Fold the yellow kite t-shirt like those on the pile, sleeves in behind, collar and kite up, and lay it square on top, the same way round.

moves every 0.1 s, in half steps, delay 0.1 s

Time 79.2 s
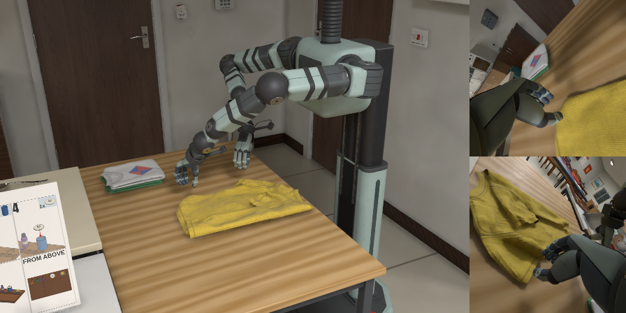C523 R504680656500600500467500405028t513520605i518560605m503560605r490560602e494609745 L457680624500600500571500429028t513481605i518441606m503440605r490439603e524587580

R503514501500498500500 L504512505500504500500
R504524500500494500500 L505522507500506500500
R504530498500494500500 L508530508501506502500
R506532498500494500500 L507532506501506502500
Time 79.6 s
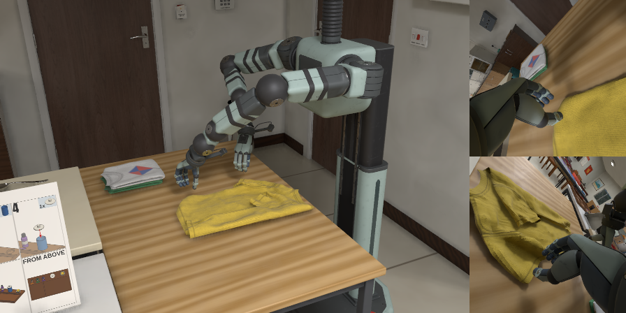C523 R505683656500600500469500405028t513520605i518560605m503560605r490560602e494611745 L458683625500600500569500427028t513481605i518441606m503440605r490439603e523589581

R506532498500494500500 L507532506500506500500
R506532498498494501500 L506532504500506500500
R504532498498494501500 L506532504500506500500
R502528499501494502500 L506530504500506500500
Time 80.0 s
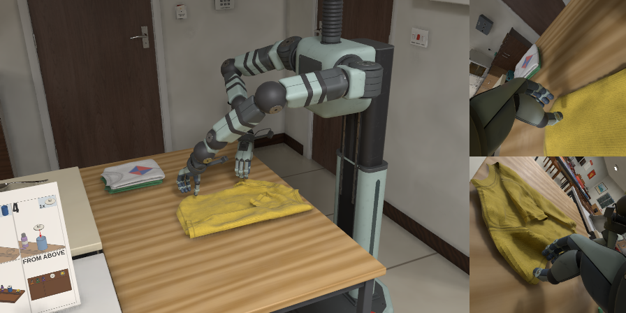C523 R505690656500600500473500404028t513520605i518560605m503560605r490560602e495614744 L458690626500600500566500425028t513481605i518441606m503440605r490439603e523595583

R504522498 L503524503
R504518498500498500500 L504518500500504500500
R504512498500498500500 L504510498
hold
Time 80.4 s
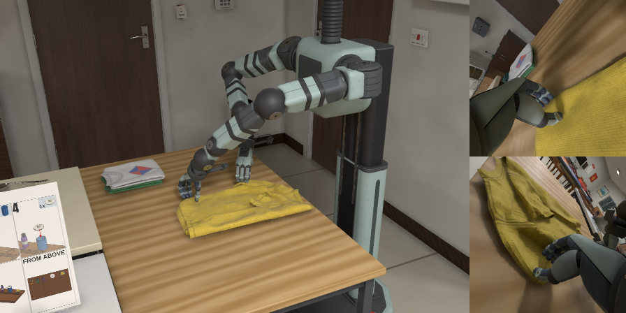C523 R506695656500600500476500403028t513520605i518560605m503560605r490560602e495616743 L459695627500600500563500423028t513481605i518441606m503440605r490439603e523600585

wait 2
L502498499
hold
R502502499 L502502499
R502504499 L502504499
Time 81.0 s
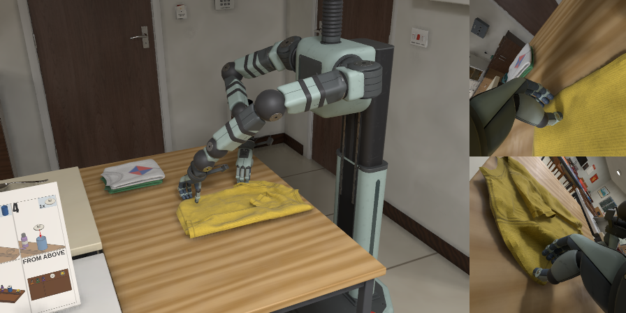C523 R506696656500600500477500403028t513520605i518560605m503560605r490560602e495617743 L459696627500600500563500422028t513481605i518441606m503440605r490439603e523601586

R502506499 L504506498
R502506499 L504506500
R502506499 L504506500
R502506499 L502506499
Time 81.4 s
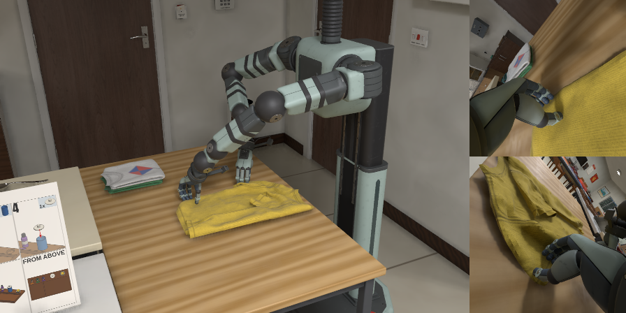C523 R506697656500600500477500403028t513520605i518560605m503560605r490560602e495617743 L459697627500600500563500422028t513481605i518441606m503440605r490439603e523602586

R503508501t500499500 L504508498
L504508498
R503506501i500500501
Rt500499500m500500501 Li500499500m500499501
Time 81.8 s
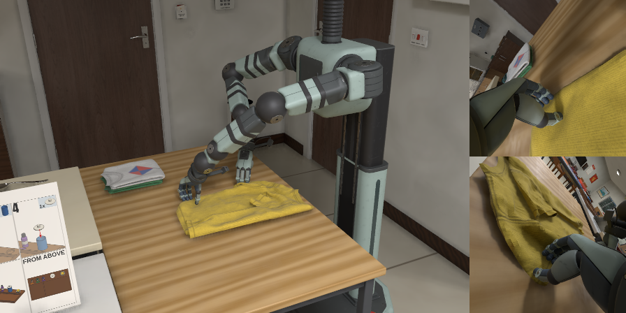C523 R506697656500600500477500403027t512520604i518559605m503560605r490560602e495618742 L459698627499600500563501422028t513481605i518441606m503441605r490439603e523603587

Lt500499499i500499499
Ri500501500
Li500498499
hold
Rt500501500i500498500m500498500r500499500 Lt500495499i500501500m500500501r500503500
Rt500504500i500495500m500495500r500495500 Lt501484496i500508499m500504499r500506500
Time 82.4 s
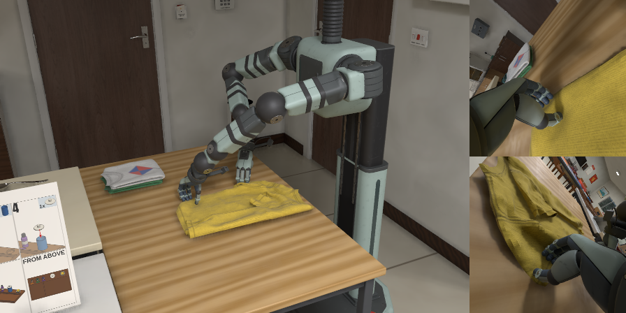C523 R506697656500600500477500403027t512519604i518559605m503559605r490560602e495618742 L458698627499600500562501422028t513482604i518440604m503442605r490439603e523603587

R503504501 Lt503472491i500515497m500507498
Rt500505500i500495500m500495500r500495500 L506504498t504469487i499518495m500509497
Rt500504500i500495500m500495500r500495500 L506504498t503477489i499515495m500509498r500504500
Rt500504500i500495500m500495500r500495500 Lt502483492i499514495m500508498r500505500
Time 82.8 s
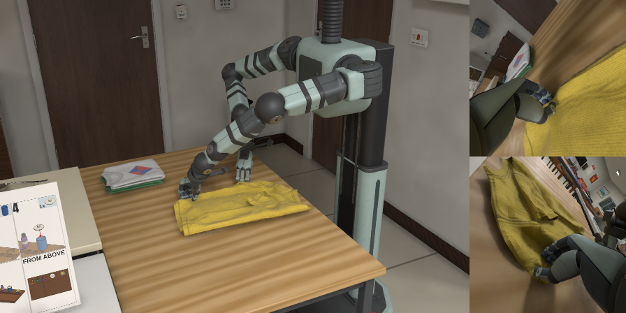C523 R506697656500600500477500403019t512522604i518554605m503554605r490555602e495618742 L459698627500600500562501422001t514462599i517449603m503448603r490445602e523604587

Rt500504500i500495500m500495500r500495500 L503504497t502483491
Rt500504500i500495500m500495500r500495500 Lt503482490i500516494m501507498r500504500
R501506502t500505500i500495500m500495500r500495500 L503506497t503481490i500517494m501508498r500504500
Rt500505500i500494500m500495500r500495500 Li500518493
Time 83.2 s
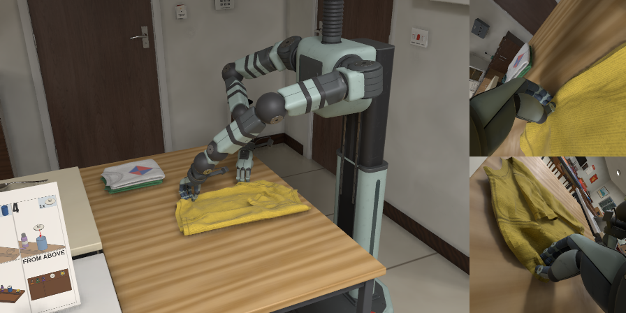C523 R506697656500600500477500403011t512525604i517549606m503548605r489549602e495618742 L459698627499600500562501422000t514461600i516449604m503451603r490450602e523604587

Rt500505500i500494500m500495500r500495500 Lt503480489m500508497r500503500
Rt500506500i500494499m500495500r500495500 Lt503479488i501519492m500509497r500503500
Rt500506500i500493498m500495500r500495500
Rt500504500i500496499r500495500 L505506496
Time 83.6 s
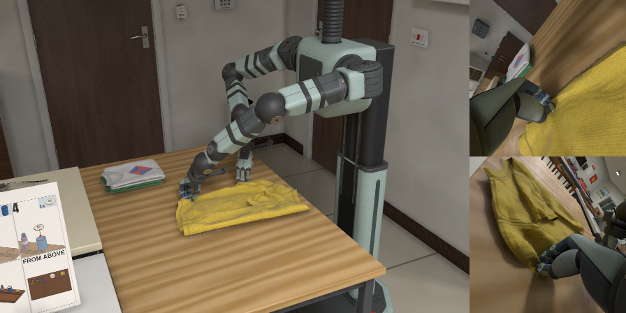C523 R506697656500600500477500403002t512529605i518543606m503543606r489543602e495617742 L458698627499600501562501422000t513461600i514449604m503452604r490453603e523604587

R503506501t502517494i499490496m501495497 Lt504478487i501520491r500502499
R503506501t504530486i498482492m501491495
R503504501t505539478i497477487m501488493 Lm500509496
Lt501477487i496519492
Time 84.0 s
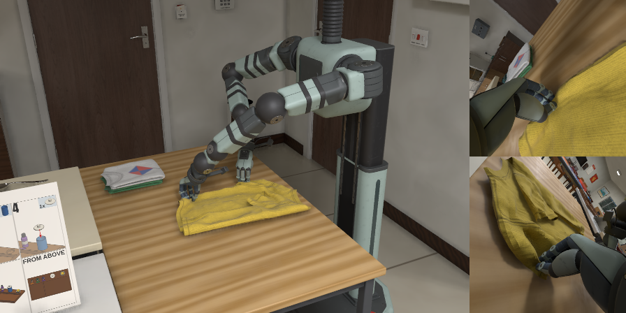C523 R506697656500600500477500403000t513530605i518542605m503541605r489539602e495617742 L458698627499600500563501422000t516462601i521451605m504453604r489455602e523604587

Lr500501500
hold
R502506499 Lt502476486i496520491m501509496r500502500
L505506496
Lt502475486
R503504501 Lt502475485i498521490m502509496
